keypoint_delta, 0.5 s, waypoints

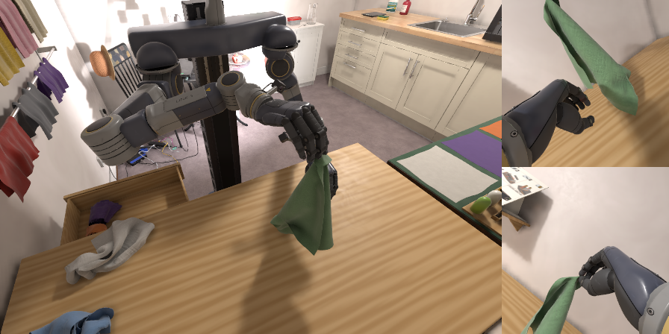R 121 287 359, 50 67 -55, 46 -74 -50, 0, tips 16 43 122, 21 56 125, 4 54 124, -13 52 122, -28 53 109. L 171 543 456, -9 84 -53, -11 52 85, 22, tips 15 -29 124, 21 -65 125, 4 -65 125, -13 -66 122, -27 -68 109. Base. Camera 1449, -2 67 74, 100 3 0

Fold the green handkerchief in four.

R501500500t500506498i499495498m500500500r500501500l500500500 L554492495430496538439500514t500506500i500494500m500495500r500495500l500495500
